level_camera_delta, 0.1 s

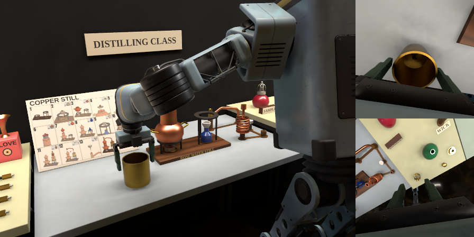R 610 131 1299, 0 100 0, 99 0 13, 50. L -162 434 841, 1 100 0, 89 -1 45, 110. Base. Camera 1257, -1 31 95, 100 4 0

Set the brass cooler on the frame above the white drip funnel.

R500500500 L500500500500500500460 B500500500
